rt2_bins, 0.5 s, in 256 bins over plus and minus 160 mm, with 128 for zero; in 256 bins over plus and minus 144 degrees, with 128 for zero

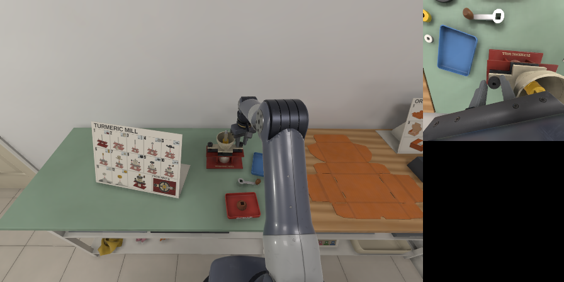R 654 84 132, 1 1 -100, -45 89 1, 30. Base. Camera 22 162 781, 70 7 -71, 11 -99 0

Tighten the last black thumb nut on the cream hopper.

0 128 128 128 127 128 183 185 128 128 128
